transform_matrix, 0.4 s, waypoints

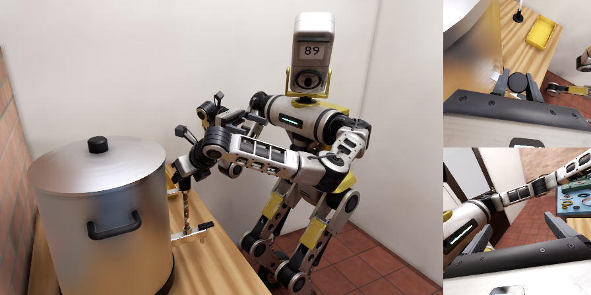R 286 0 347, -28 96 -7, 96 28 -6, 110. L 589 60 277, 11 -70 -71, -99 -15 0, 33. Base. Camera 933 767 702, -51 -76 -40, -83 56 0
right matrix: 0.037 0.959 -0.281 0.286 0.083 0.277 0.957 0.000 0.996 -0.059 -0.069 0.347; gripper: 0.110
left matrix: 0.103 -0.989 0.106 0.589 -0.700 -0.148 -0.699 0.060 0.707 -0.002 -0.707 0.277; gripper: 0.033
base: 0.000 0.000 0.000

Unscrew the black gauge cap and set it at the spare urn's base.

right matrix: 0.038 0.959 -0.281 0.286 0.083 0.277 0.957 0.000 0.996 -0.059 -0.069 0.347
left matrix: 0.500 -0.705 0.503 0.597 -0.500 -0.709 -0.497 0.064 0.707 -0.003 -0.707 0.277; gripper: 0.022
base: -0.001 0.000 0.000
